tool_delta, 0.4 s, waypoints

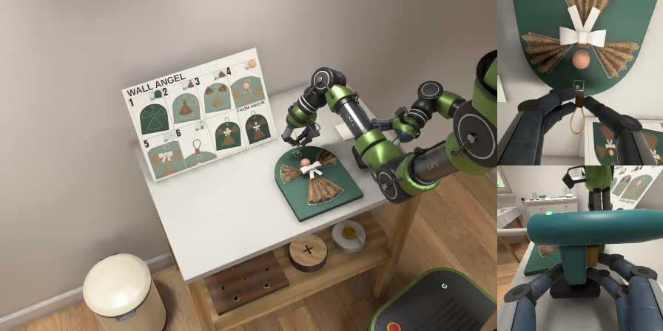R 294 1154 1018, -93 32 -17, -20 -5 98, 35, tips 0 -29 146, 12 31 146, -12 14 147. L 87 1155 1037, -7 100 7, -92 -3 -39, 9, tips 0 13 145, 12 -14 145, -12 -13 145. Base. Camera 1234, -4 77 63, 100 5 0

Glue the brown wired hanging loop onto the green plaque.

R485500506505502499485t500510498i500492498m500490497 L502499520502510500491t500495498i500504499m500505498 B500500500
